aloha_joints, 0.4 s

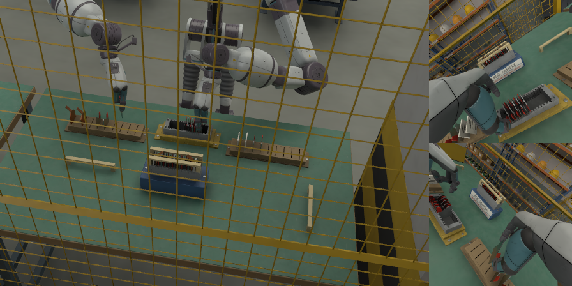R joints 82 71 -72 124 58 -58 36, 620 -262 160, 1 -1 -100, 92 38 0, 29, tips 22 24 153, 22 91 154, 9 55 80. L joints 58 33 -52 126 22 -99 60, 604 44 112, 0 -1 -100, -100 1 0, 43, tips 22 -14 153, 22 -101 154, 8 -54 92. Torso joints 510. Base. Camera 2002 209 1420, -70 -5 -71, -14 99 6
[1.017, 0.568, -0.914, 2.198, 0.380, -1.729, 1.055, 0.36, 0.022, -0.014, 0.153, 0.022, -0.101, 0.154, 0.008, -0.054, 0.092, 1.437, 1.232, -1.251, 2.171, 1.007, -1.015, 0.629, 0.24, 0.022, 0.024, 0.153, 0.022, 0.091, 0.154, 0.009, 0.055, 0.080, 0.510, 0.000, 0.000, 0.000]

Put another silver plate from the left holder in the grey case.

[0.982, 0.702, -0.839, 2.219, 0.460, -1.638, 1.008, 0.36, 0.022, -0.015, 0.153, 0.022, -0.101, 0.154, 0.008, -0.055, 0.093, 1.476, 1.132, -1.257, 2.033, 1.516, -0.948, -0.235, 0.11, 0.022, 0.030, 0.152, 0.023, 0.086, 0.154, 0.009, 0.055, 0.080, 0.509, 0.000, 0.000, 0.000]
